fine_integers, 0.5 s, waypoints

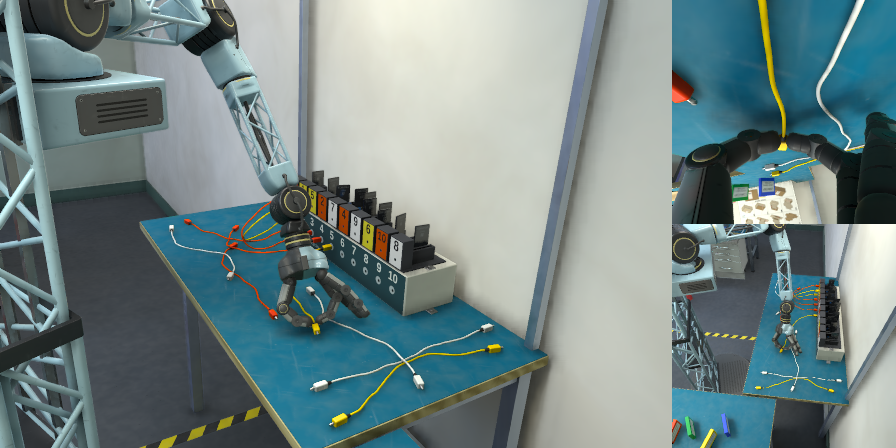R 475 -186 821, -23 -49 -84, 76 -63 15, 6, tips 0 -16 159, 30 111 168, 0 13 160, -30 111 167. Camera -370 -868 1493, 74 56 -37, 61 -79 4
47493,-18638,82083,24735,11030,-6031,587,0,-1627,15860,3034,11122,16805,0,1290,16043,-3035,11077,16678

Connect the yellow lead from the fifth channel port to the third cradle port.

46615,-13978,87410,22146,14371,-4905,0,0,-726,15260,3034,10128,17364,0,-57,15245,-3034,9826,17461
